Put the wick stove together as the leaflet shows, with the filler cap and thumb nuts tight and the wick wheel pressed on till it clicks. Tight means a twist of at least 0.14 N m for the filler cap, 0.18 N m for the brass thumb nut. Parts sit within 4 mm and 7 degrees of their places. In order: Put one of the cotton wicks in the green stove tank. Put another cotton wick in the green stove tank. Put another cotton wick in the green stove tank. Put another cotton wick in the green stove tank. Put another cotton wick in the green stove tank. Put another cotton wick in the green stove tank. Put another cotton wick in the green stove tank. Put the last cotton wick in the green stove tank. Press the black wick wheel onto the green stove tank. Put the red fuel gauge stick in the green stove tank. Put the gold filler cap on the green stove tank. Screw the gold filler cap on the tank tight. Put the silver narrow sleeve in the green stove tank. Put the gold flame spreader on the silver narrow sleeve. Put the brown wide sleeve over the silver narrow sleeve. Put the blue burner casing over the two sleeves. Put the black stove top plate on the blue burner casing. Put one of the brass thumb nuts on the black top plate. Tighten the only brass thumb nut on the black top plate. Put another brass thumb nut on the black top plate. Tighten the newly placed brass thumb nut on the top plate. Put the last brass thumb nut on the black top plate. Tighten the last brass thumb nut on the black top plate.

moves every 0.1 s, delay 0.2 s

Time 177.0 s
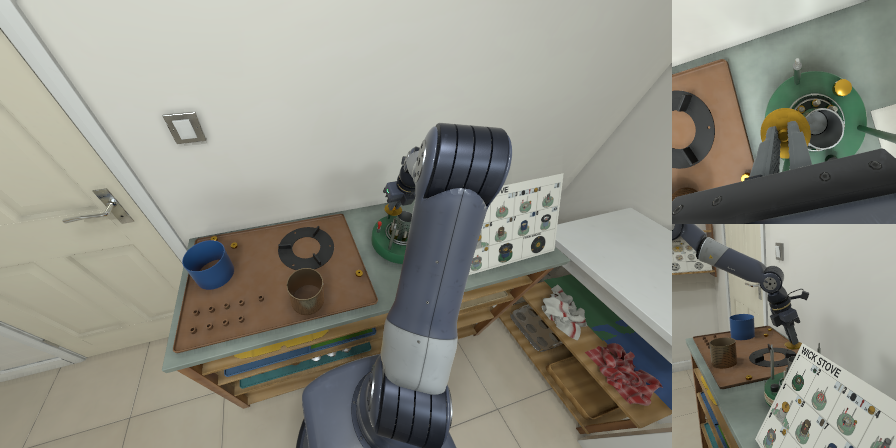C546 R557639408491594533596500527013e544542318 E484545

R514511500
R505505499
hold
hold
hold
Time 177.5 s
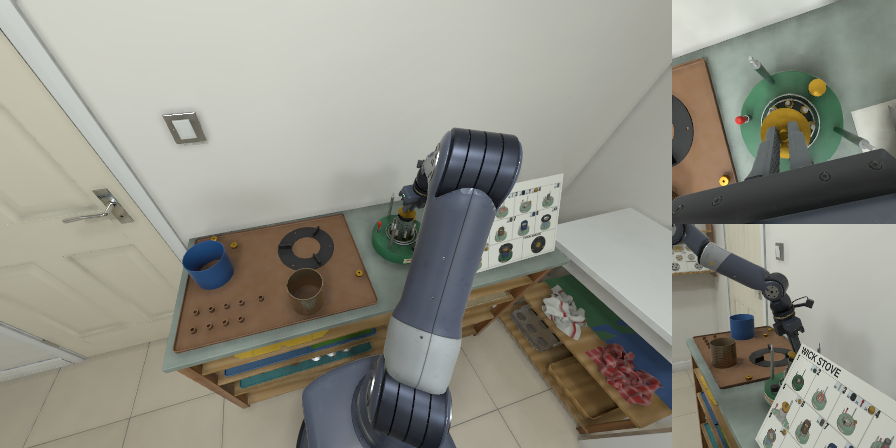C546 R565643409491594533596500527013e548545320 E484545

hold
hold
R499500499
R498500499
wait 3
R501504500
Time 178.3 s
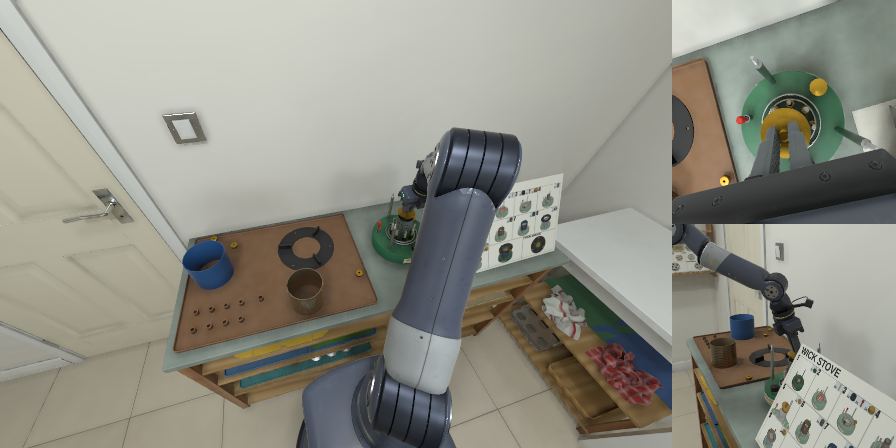C546 R564643408491594533596500527013e547545320 E484545

R501508500499500500500
R501510500498500500500
R500509499
R500506499499500500500
hold
hold
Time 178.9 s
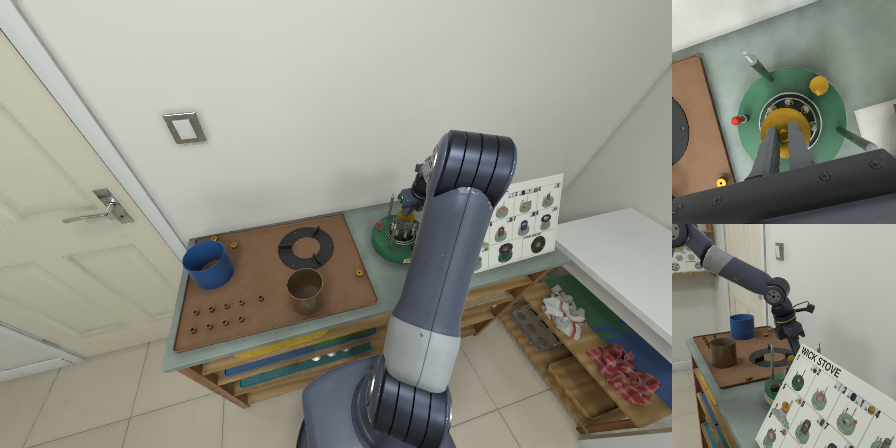C546 R564647409491595531596500527013e548547322 E484545

R500500499500500500514
R500500499500500500509
hold
hold
R500497500
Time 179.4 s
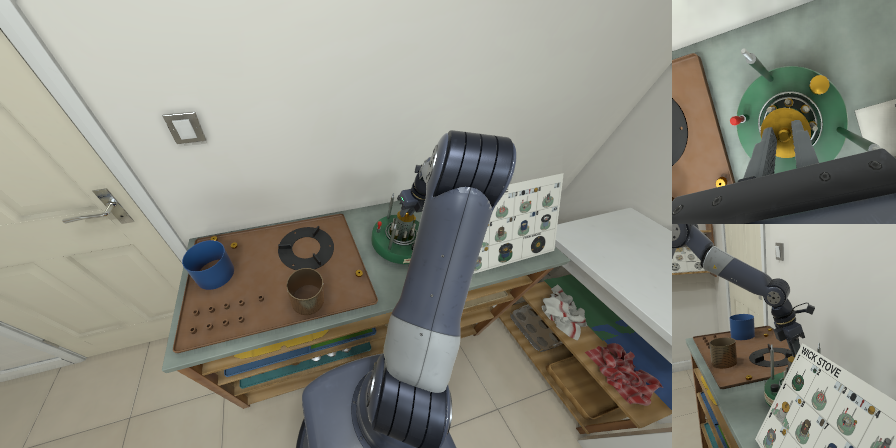C546 R564647409491595530596500527022e548547322 E484545

R500488499
R498478498
R492473493499500499500
R484475486498500499500
R473482478497500499500
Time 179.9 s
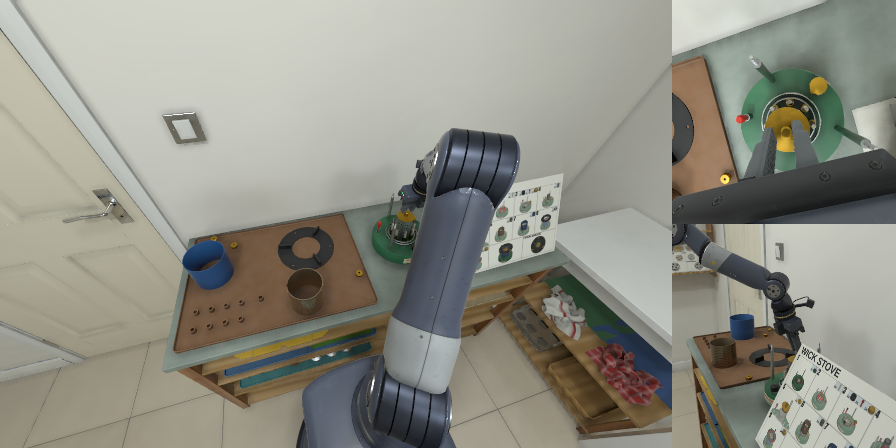C546 R563640408492595530596500527022e546544319 E484545

R464488471496500499500
R461495468495500499500
R460500467495500499500
R459503466495500499500
R460504466495500499500
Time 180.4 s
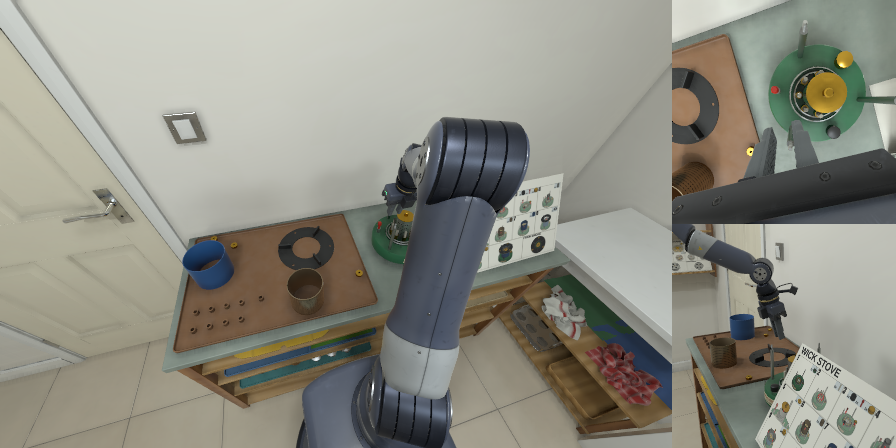C546 R545635393494597523596500527022e537535307 E484545

R461506467495500499500
R461508468494500499500
R461509468494500499500
R461510468495500499500
R460511467495500499500
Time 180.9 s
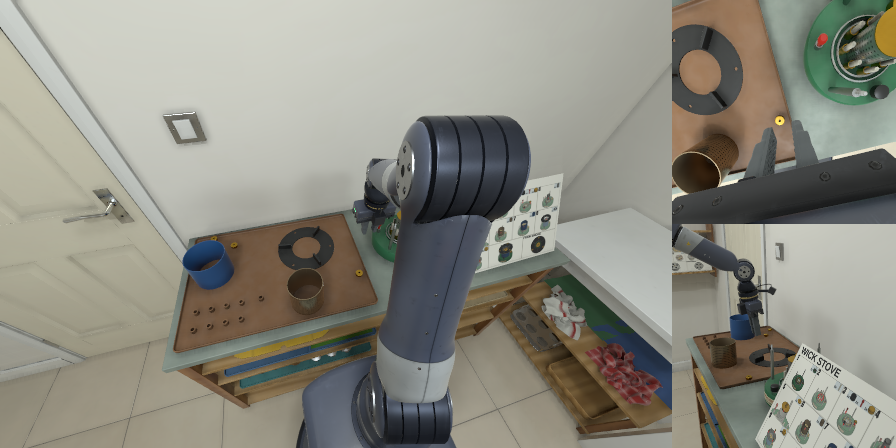C546 R525638377496599514596500526022e530532299 E484545

R461512467495500499500
R461513468495500499500
R462515469495500499500
R464518471495500499500
R468520474496500500500
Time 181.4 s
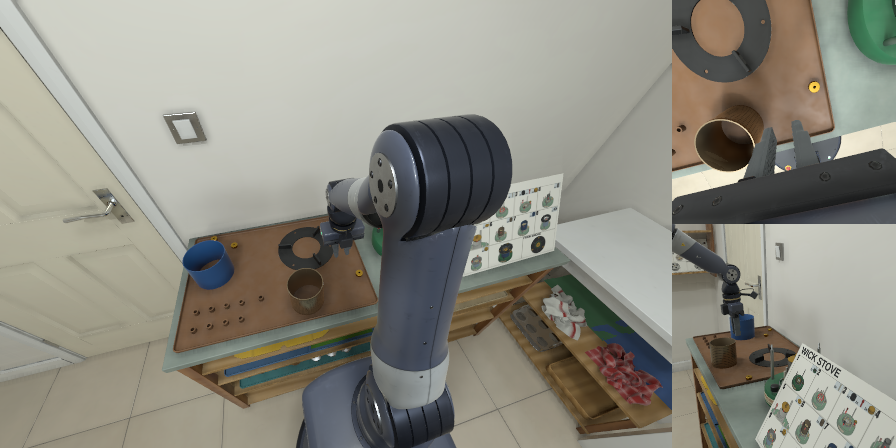C546 R503645359499600506597499526022e524531295 E484545

R477522481497499500500
R488521489
R495513495499500501500
R499504498
hold
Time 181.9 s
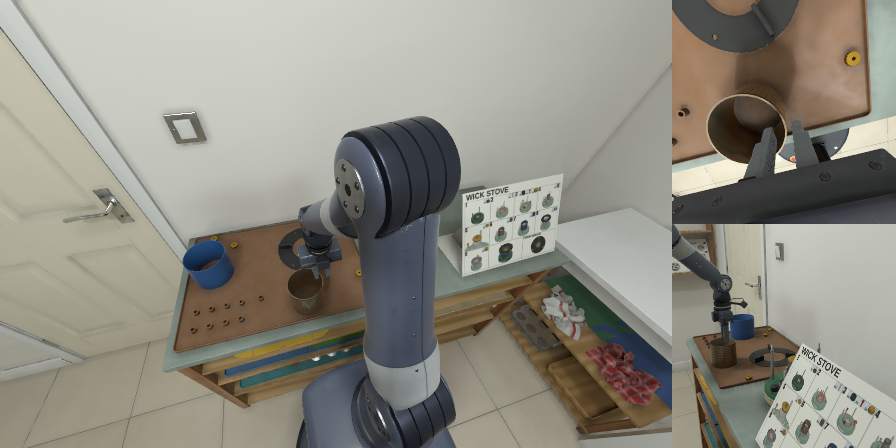C546 R491656349501600500596499527022e516533298 E484545

hold
hold
hold
R501500501
hold
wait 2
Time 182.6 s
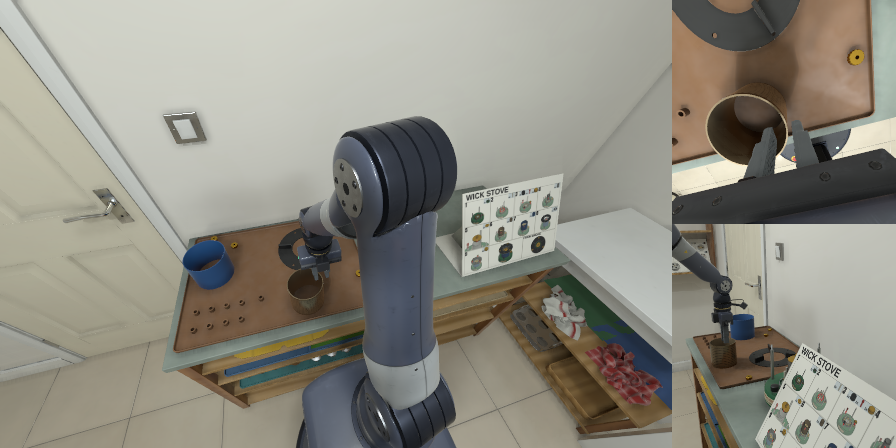C546 R490656349500600500596500527022e515533299 E484545

R501509501
R502518502
R502521502
R501518500
R501510499
hold
